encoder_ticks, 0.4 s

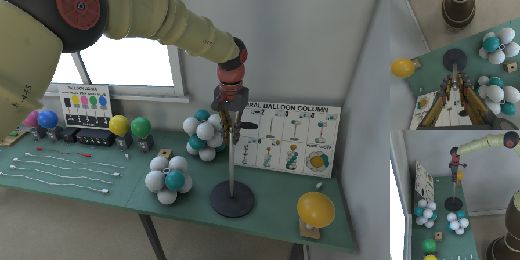R joints 0 25 23 74 0 58 -7, 701 0 328, 0 0 -100, -12 99 0, 16. Torso joints 339. Camera 192 -329 822, 57 56 -60, 64 -77 -10
2048,2331,2312,2886,2048,2705,1970,16,339

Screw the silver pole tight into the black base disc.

2049,2332,2311,2885,2054,2708,2382,0,339
